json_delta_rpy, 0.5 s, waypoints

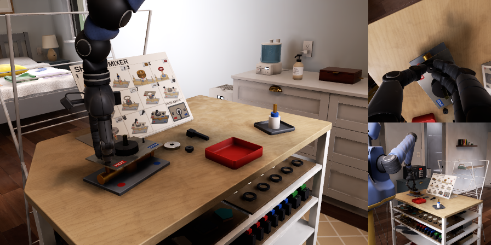R 788 182 91, 3 -2 -100, 79 -62 3, 11, tips 0 -17 175, 15 17 178, -15 16 177. Camera 233 694 420, 50 -80 -33, -85 -52 -4

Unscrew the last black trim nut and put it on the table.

{"arm": {"position": {"x": 0.1, "y": -0.2, "z": 0.1}, "rotation": {"roll": 0.0, "pitch": -0.1, "yaw": 4.9}, "grip": 0.00, "thumb": {"thumb_x": 0.0, "thumb_y": 16.0, "thumb_z": -7.0}, "index": {"index_x": 0.0, "index_y": -15.0, "index_z": -6.0}, "middle": {"middle_x": 0.0, "middle_y": -12.5, "middle_z": -5.0}}}
